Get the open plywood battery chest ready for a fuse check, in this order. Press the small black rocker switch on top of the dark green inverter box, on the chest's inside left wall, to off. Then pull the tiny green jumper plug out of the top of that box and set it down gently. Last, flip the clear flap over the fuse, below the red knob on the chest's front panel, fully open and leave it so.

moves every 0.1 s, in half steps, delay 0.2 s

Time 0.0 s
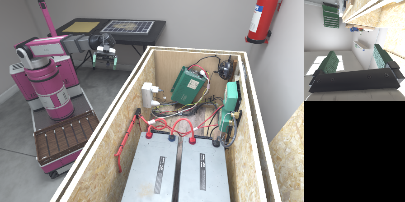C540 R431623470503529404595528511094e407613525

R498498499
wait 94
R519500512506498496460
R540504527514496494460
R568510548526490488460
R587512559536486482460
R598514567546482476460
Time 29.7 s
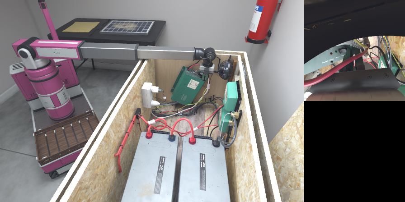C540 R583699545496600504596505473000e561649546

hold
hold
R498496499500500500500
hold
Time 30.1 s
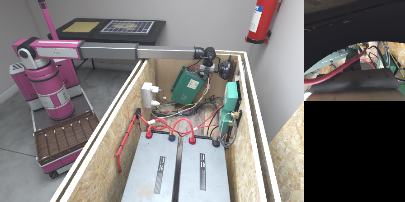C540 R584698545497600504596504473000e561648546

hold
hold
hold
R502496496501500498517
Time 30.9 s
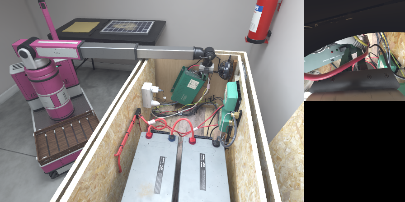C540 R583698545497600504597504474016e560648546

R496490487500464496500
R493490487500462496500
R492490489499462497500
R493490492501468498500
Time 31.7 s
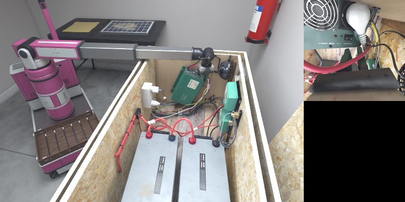C540 R581697541497600505599502516017e557646541

R498500499
R497504501501498498500
R499508502
R501512503498498499500
R505512503
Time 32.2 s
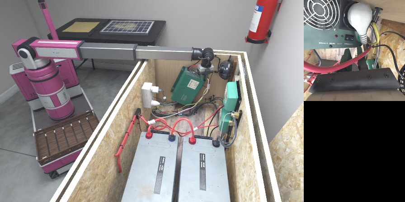C540 R580698541498600505598501517017e557647541

R510508503
R514504503500506500500
R517502506500512500500
R516500508499516502500
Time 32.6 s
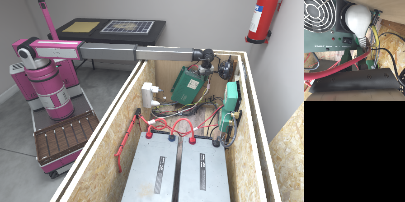C540 R582699541498600504598501518017e557649542

R515498510500520504500
R512496511501526507500
R510494512500532509500
R505494512498538508500
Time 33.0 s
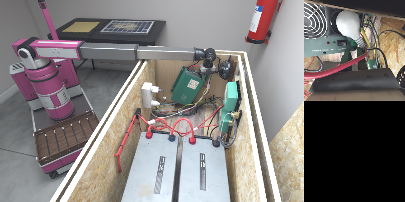C540 R584699543496600505600504506016e561649543

R504494511499538506500
R503494508500534504500
R504496506501526503500
R504496504500516500500
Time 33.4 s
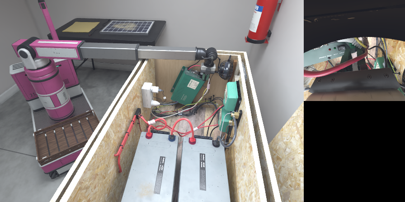C540 R584699544491599505598509482016e563648545

hold
hold
R508498502
R508500502
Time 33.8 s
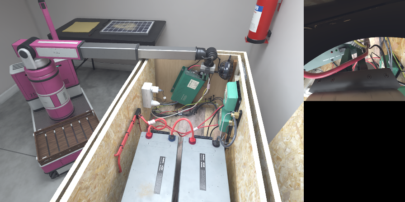C540 R584699545491599505596510473016e563648545

R506504501
R506508501
R506510501
R506512501
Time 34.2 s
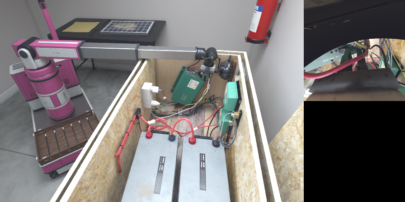C540 R584699545491599505596510473016e563648545

R504514500
R505516498
R505516498
R505516498
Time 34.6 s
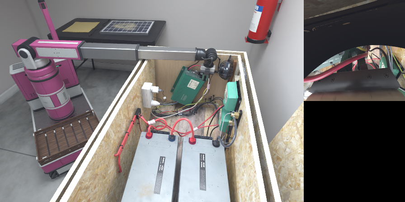C540 R584700546491599506596510473016e563650546

hold
hold
hold
R505514494499500502500
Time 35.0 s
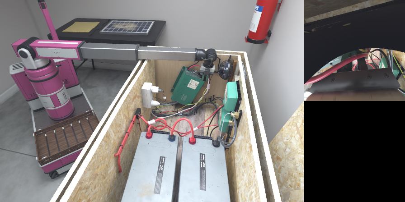C540 R584701546492599506596510473016e563651546

R505514494501498503500
R505514494501496503500
R505514494501496503500
hold
hold
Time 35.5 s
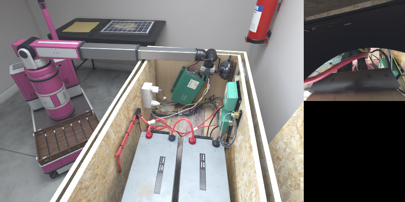C540 R584701546491599506596511476016e564651545

R505514494499502502484
hold
hold
hold
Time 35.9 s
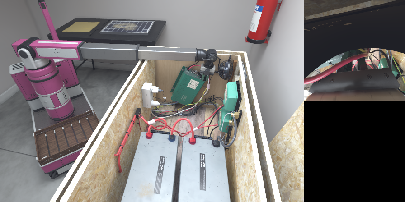C540 R584701546490599507597511477016e564651545

hold
hold
R509512496
R509508496
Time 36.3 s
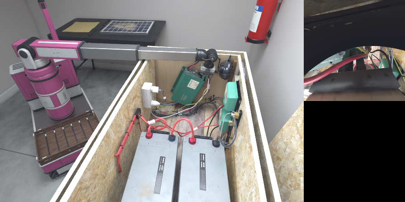C540 R584701546489599507596513477011e564651545

R508504497
R508498497
R508494497
R508488497
R508484497
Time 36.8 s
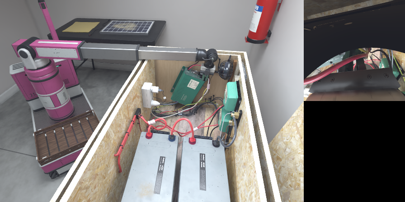C540 R584701546488599507596513476011e564651545

R508482497
R507484499
R506486501
R505494503
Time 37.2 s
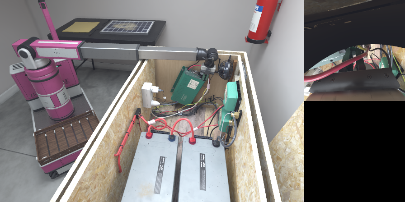C540 R583699545487599506596514476000e565649545

hold
hold
R498496499500500500500
hold
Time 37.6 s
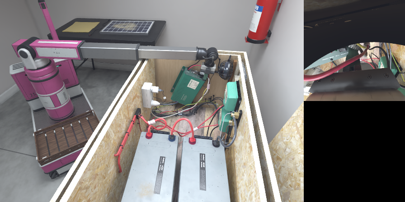C540 R584699545489599506596512476000e564648545

hold
hold
hold
R504496502501500498517
R504496497500502496500
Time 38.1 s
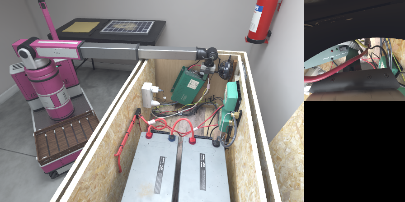C540 R583699545488599505596513476000e564648545

R503494495500502491500
R504494488502494487500
R501492485500482487500
R497490483500472487500
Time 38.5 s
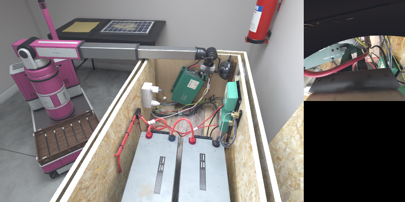C540 R583698545490599505597511476015e563648545

R496490487499466488500
R493488487499464493500
R492488489500464496500
R491488491502470496500
